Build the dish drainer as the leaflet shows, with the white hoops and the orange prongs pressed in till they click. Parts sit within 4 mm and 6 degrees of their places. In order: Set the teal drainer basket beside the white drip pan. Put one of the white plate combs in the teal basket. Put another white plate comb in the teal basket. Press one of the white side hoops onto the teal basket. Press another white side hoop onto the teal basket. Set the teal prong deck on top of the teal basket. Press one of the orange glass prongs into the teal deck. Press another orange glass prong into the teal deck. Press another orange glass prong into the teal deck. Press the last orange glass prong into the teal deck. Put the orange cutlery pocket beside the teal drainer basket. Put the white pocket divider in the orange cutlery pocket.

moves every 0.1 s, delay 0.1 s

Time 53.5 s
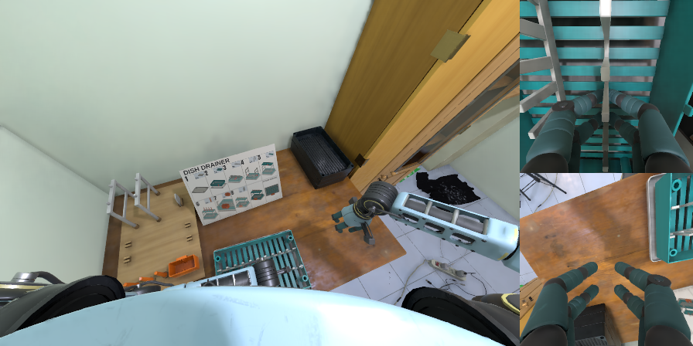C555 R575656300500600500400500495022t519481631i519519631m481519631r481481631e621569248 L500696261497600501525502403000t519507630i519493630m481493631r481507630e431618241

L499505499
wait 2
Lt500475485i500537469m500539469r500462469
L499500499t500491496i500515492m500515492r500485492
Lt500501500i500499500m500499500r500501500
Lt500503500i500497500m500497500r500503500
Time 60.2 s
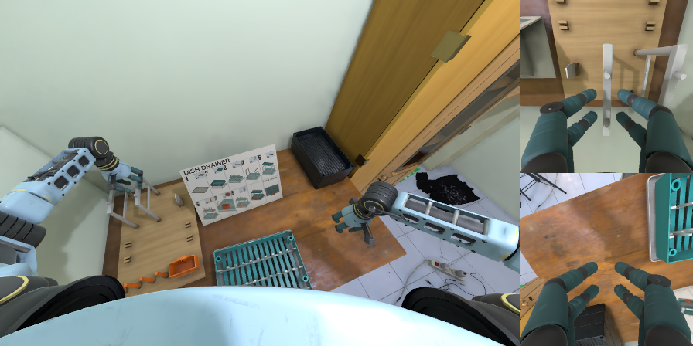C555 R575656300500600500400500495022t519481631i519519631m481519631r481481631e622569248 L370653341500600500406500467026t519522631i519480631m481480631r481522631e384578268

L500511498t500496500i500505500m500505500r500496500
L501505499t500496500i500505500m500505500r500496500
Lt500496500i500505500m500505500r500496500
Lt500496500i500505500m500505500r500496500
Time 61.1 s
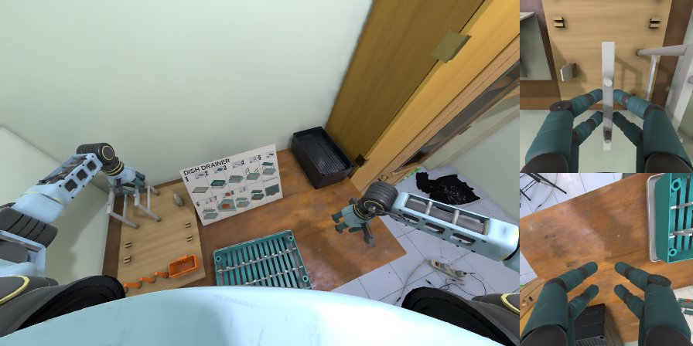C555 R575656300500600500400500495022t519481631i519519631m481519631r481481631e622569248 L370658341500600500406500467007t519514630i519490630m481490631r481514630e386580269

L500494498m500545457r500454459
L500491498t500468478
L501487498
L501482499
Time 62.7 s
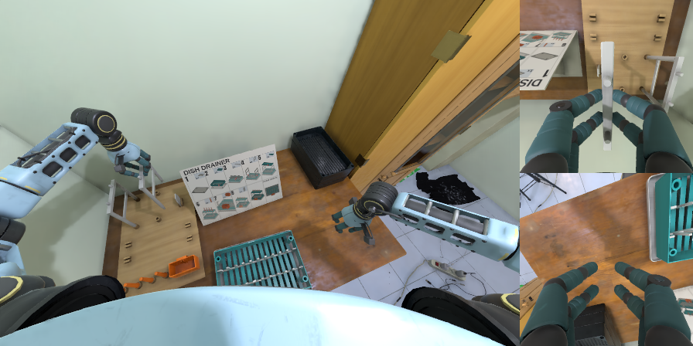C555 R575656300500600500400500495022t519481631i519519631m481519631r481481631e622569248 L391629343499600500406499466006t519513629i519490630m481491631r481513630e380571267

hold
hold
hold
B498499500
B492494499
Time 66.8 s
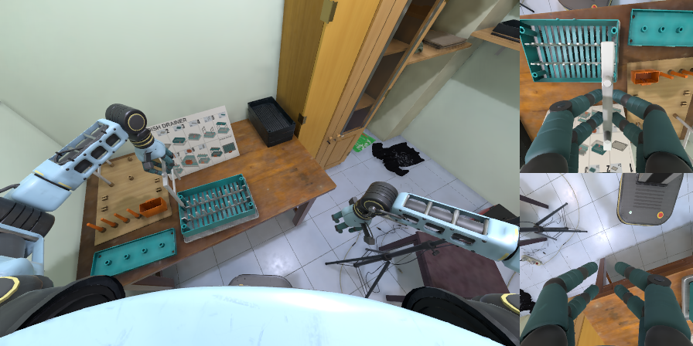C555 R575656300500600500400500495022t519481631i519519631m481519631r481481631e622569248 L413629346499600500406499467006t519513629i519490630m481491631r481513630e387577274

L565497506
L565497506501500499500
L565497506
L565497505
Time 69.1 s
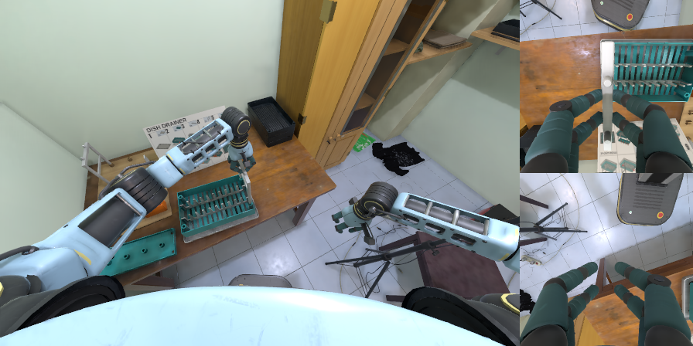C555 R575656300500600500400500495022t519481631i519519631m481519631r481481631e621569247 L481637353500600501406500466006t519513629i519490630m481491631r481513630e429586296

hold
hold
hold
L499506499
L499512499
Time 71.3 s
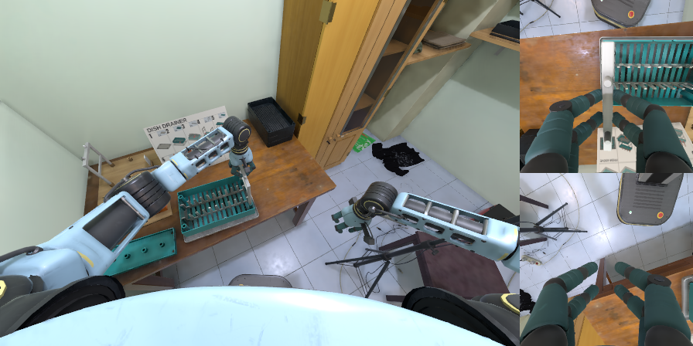C555 R575656300500600500400500495022t519481631i519519631m481519631r481481631e621570249 L481646354501600501406501467006t519513629i519490630m481491630r481513630e431588296

hold
L498513499
L498510499
L498506499
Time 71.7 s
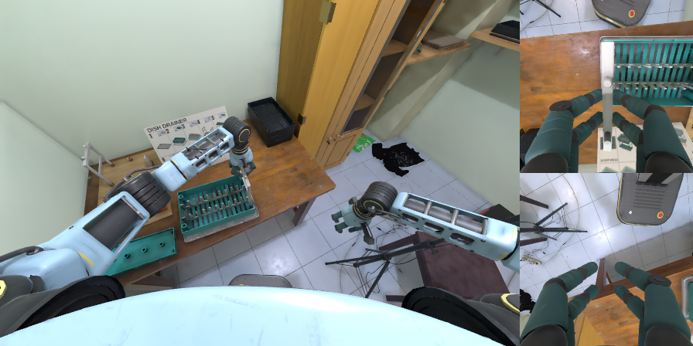C555 R575656301500600501400500495022t519481631i519519631m481519631r481481631e621570249 L481646355501600502406501467006t519513629i519490630m481491630r481513630e431588296

L498502499
L498499499
L498497499e497496502
L499495499
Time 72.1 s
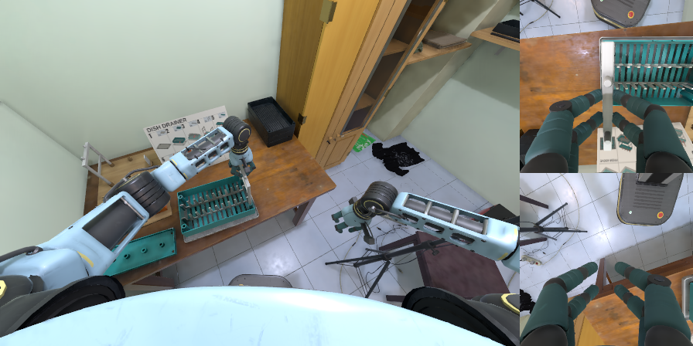C555 R575656300500600500400500495022t519481631i519519631m481519631r481481631e621569248 L481645353500600501406501467006t519513629i519490630m481491630r481513630e430588295

hold
L499495498
hold
hold
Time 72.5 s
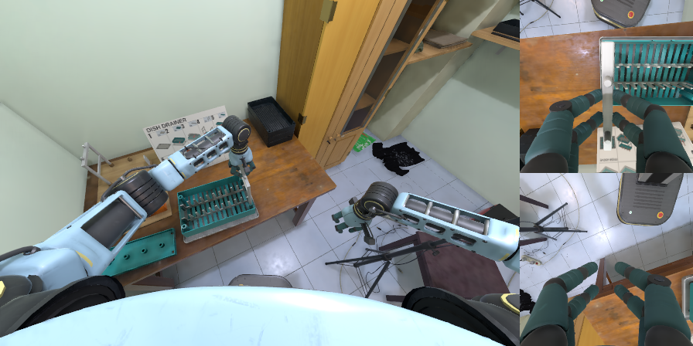C555 R575656300500600500400500495022t519481631i519519631m481519631r481481631e621569247 L481644353501600501406501467006t519513629i519490630m481491630r481513630e429588295

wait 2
L500500499t500482491i500528483m500528483r500472484
L500502499t500501500i500501500m500499500r500499500
Lt500502500i500498500m500498500r500502500
L498501498t500504500i500496500m500496500r500504500
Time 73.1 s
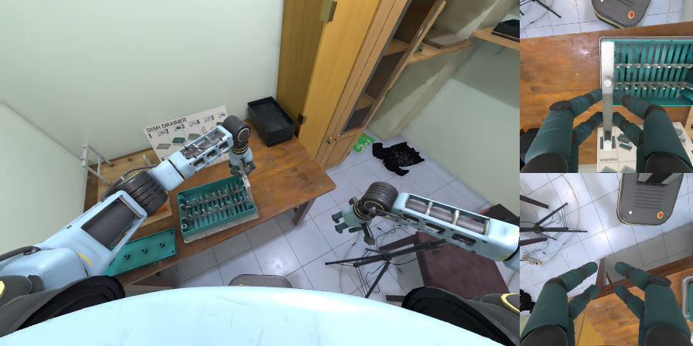C555 R575656300500600500400500495022t519481631i519519631m481519631r481481631e621569247 L481645353501600501406501467008t519514629i519489631m481489631r481514630e429588295

L498500498t500508501i500489500m500488500r500508500
Lt500510501i500487499m500486499r500508500
Lt500505501i500491500m500491500r500506500
L499500499i500496500
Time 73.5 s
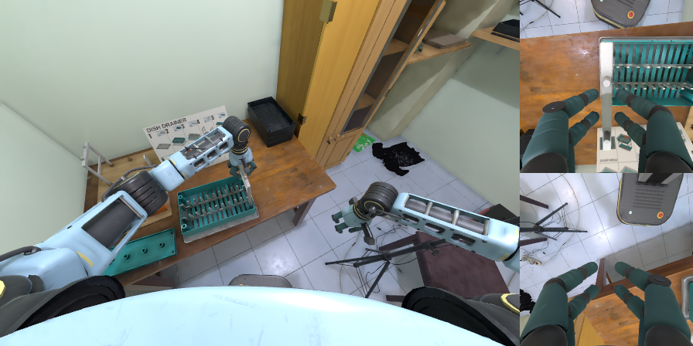C555 R575656300500600500400500495022t519481631i519519631m481519631r481481631e621569247 L481645353500600501406501467026t519522630i519480631m481479631r481521631e429588295

Lt500500501
hold
L499495499t500502500i500498500m500498500r500502500
L499487499t500502500
L499477499
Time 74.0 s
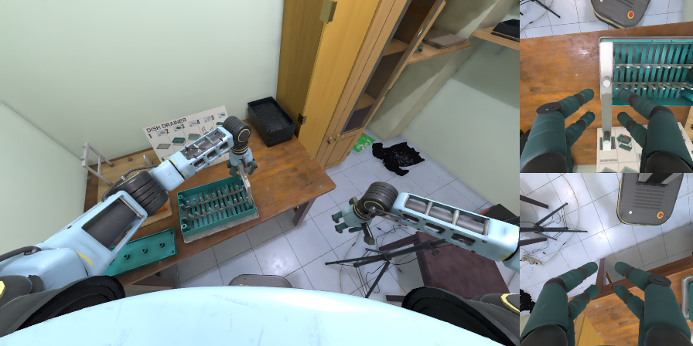C555 R575656300500600500400500495022t519481631i519519631m481519631r481481631e621569247 L481645353500600501406501467032t519524631i519476631m481475631r481524631e429588295

L498467499
L494463498
L486465498
L474473498
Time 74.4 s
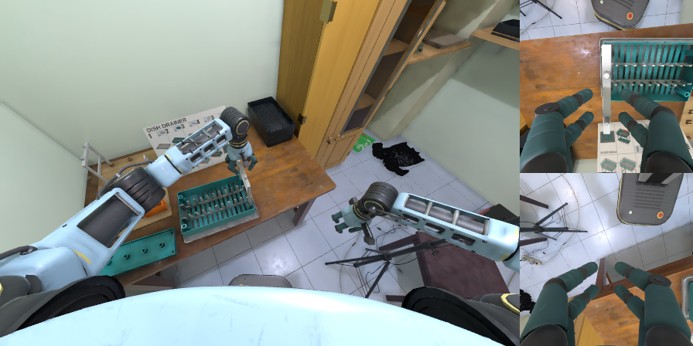C555 R575656300500600500400500495022t519481631i519519631m481519631r481481631e621569247 L480636353500600501406501467035t519526631i519474631m481474631r481526631e428585296

L461481498
L449490497
L441498497499501500500
L437504497
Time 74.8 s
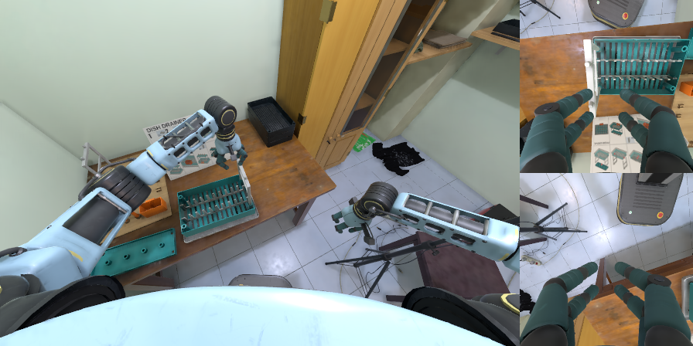C555 R575656300500600500400500495022t519481631i519519631m481519631r481481631e621569247 L470628353501600501406501467035t519526631i519474631m481474631r481526631e419584295

L436508497
L435510496
L435511496
L436511496500500501500
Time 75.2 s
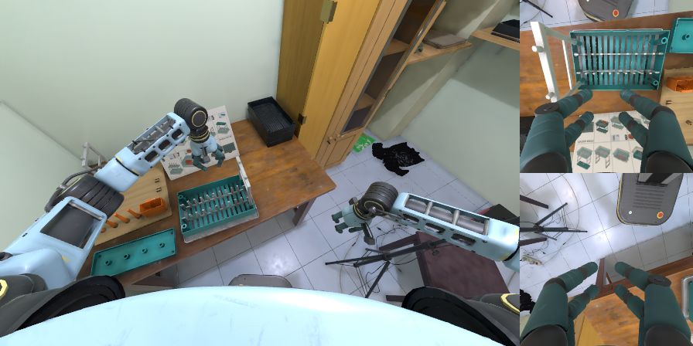C555 R575656300500600500400500495022t519481631i519519631m481519631r481481631e622569247 L449630352501600501405501467035t519526631i519474631m481474631r481526631e406584288

L436511497
L438510497
L442510497
L449508497
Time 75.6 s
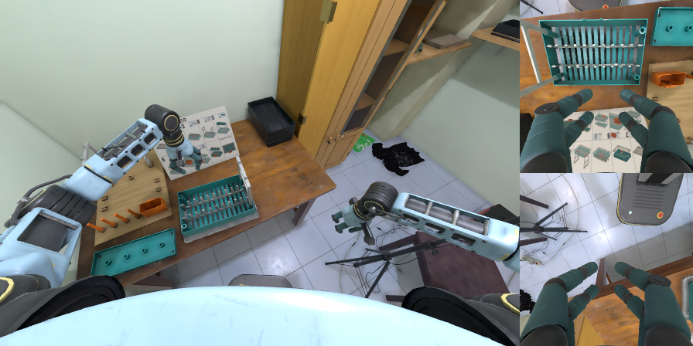C555 R575656300500600500400500495022t519481631i519519631m481519631r481481631e622569248 L428634352501600500405501468035t519526631i519474631m481474631r481526631e396582281

L459507497500501501500
L471504498
L484502498
hold
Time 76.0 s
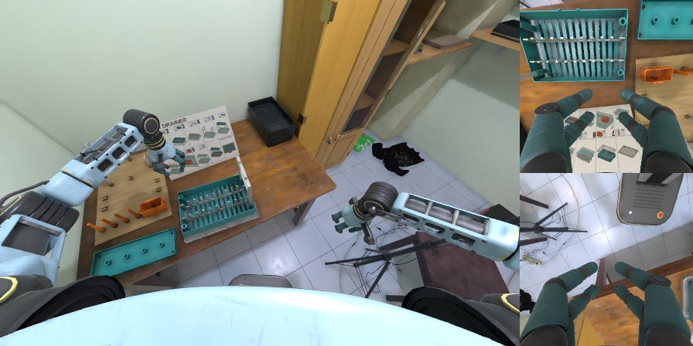C555 R575656300500600500400500495022t519481631i519519631m481519631r481481631e622569248 L413637351500600500405500468035t519526631i519474631m481474631r481526631e391580277

hold
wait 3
L501500499
hold
hold
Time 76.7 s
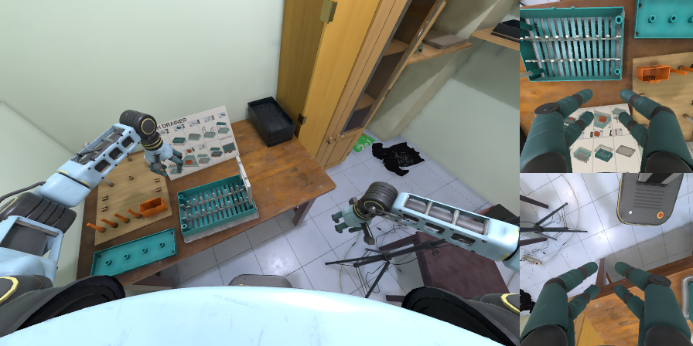C555 R575656300500600500400500495022t519481631i519519631m481519631r481481631e622569248 L411637351500600500405500468035t519526631i519474631m481474631r481526631e391580277

hold
hold
B504504501
B511510503
B519518505
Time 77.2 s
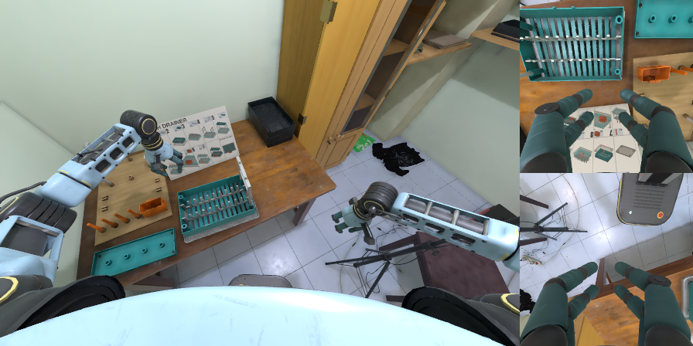C555 R575656300500600500400500495022t519481631i519519631m481519631r481481631e621569248 L411637351500600501405500468035t519526631i519474631m481474631r481526631e390580278

B526525506
B532531508
B538536509
B542541511
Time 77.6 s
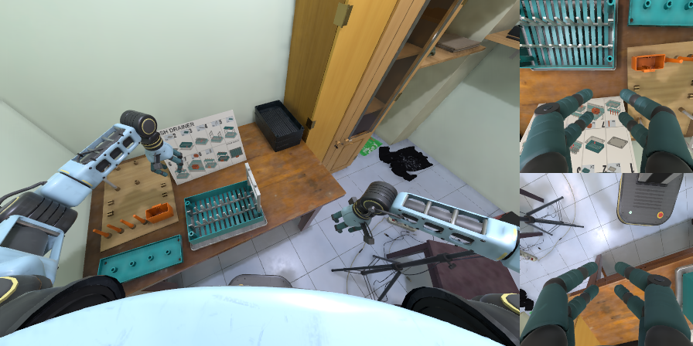C555 R575656300500600500400500495022t519481631i519519631m481519631r481481631e621570248 L411637351500600500405500468035t519526631i519474631m481474631r481526631e390580278

B545544511
B547546512
B548546512
B547546512
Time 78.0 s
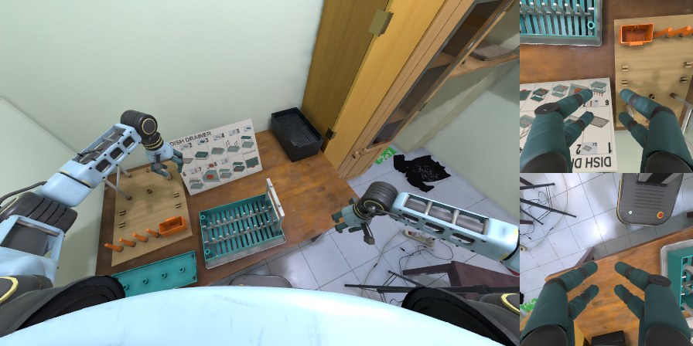C555 R575656300500600500400500495022t519481631i519519631m481519631r481481631e621569248 L412637351500600500405500468035t519526631i519474631m481474631r481526631e391580277

B545544511
B543541511
B539537510
L502498498 B533532508
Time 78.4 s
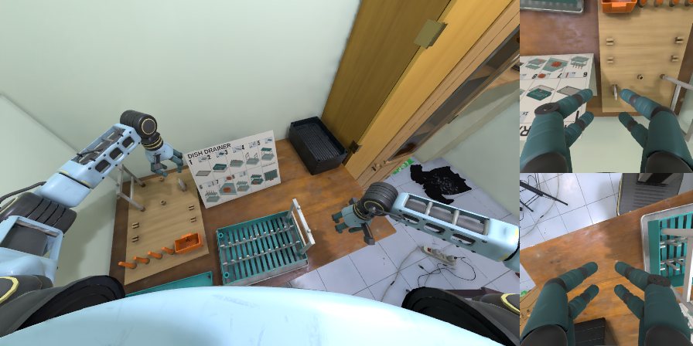C555 R575656300500600500400500495022t519481631i519519631m481519631r481481631e622569247 L412638351500600500405500468035t519526631i519474631m481474631r481526631e391580276

B526525507
B520519505
B512512503
B505505501
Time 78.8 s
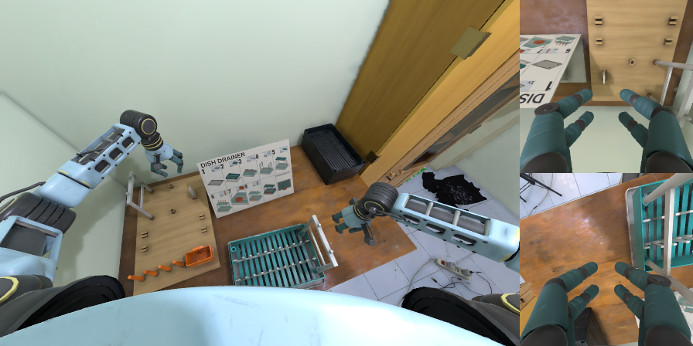C555 R576656299500600500400500495022t519481631i519519631m481519631r481481631e623569246 L412638350500600500405500468035t519526631i519474631m481474631r481526631e392580276

hold
hold
hold
hold
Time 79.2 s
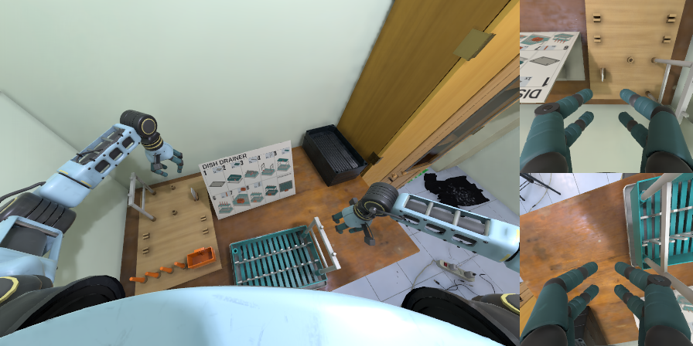C555 R575656300500600500400500495022t519481631i519519631m481519631r481481631e622569248 L412637351500600500405500468035t519526631i519474631m481474631r481526631e390580277

hold
hold
hold
hold
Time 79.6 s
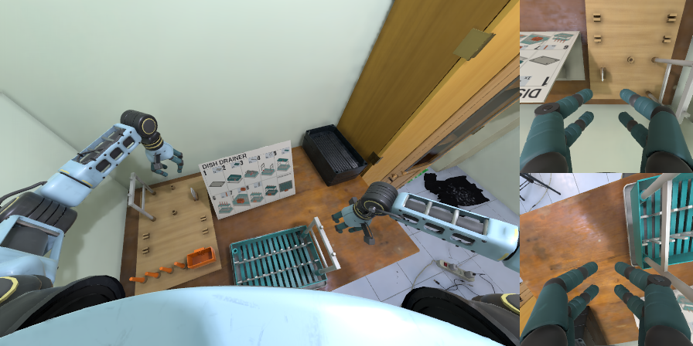C555 R575656300500600500400500495022t519481631i519519631m481519631r481481631e622569247 L412637351500600500405500468035t519526631i519474631m481474631r481526631e391580277

L490500496
L477503495
L460505492
L448507489
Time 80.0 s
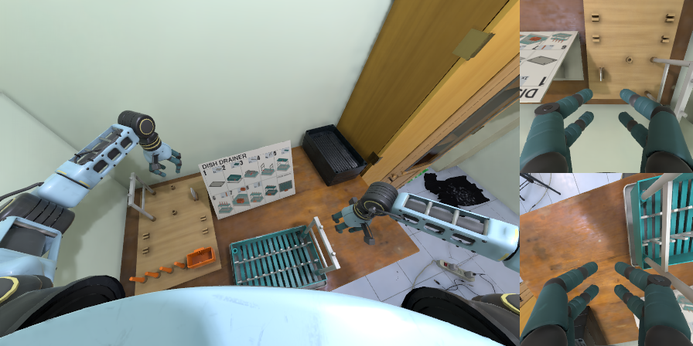C555 R575656300500600500400500495022t519481631i519519631m481519631r481481631e621569248 L409637351500600500405500468035t519526631i519474631m481474631r481526631e389579276

L441508487
L438508486
L437508486
L437508486
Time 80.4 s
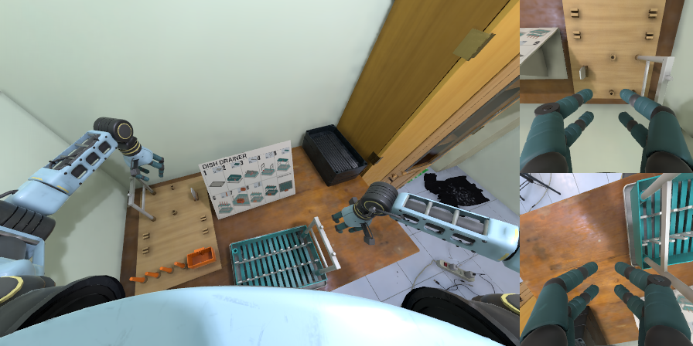C555 R575656300500600500400500495022t519481631i519519631m481519631r481481631e622569248 L391640347500600500405500468035t519526631i519474631m481474631r481526631e385577271

L441509487
L448510488
L461512490
L473512492
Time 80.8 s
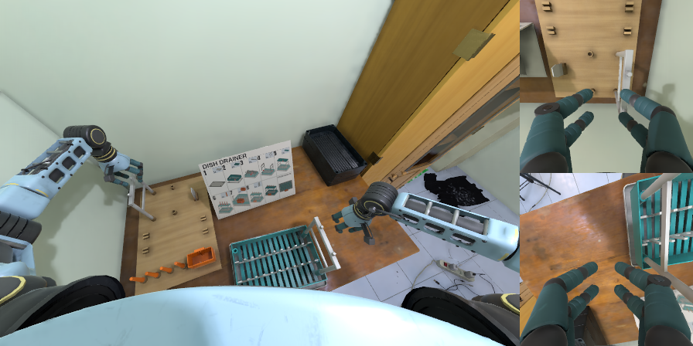C555 R575656300500600500400500495022t519481631i519519631m481519631r481481631e622569248 L371644343501600500405501468035t519526631i519474631m481474631r481526631e383575269

L485509495
hold
hold
hold
